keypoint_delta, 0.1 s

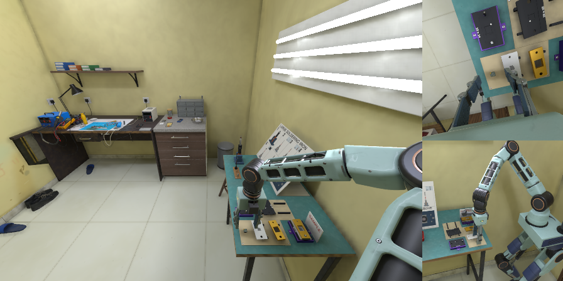R 147 597 415, 1 100 3, 100 -1 1, 67. Base. Camera 1453, 0 45 89, 100 0 0

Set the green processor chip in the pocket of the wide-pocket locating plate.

R499504500500500492500500492 B500500500
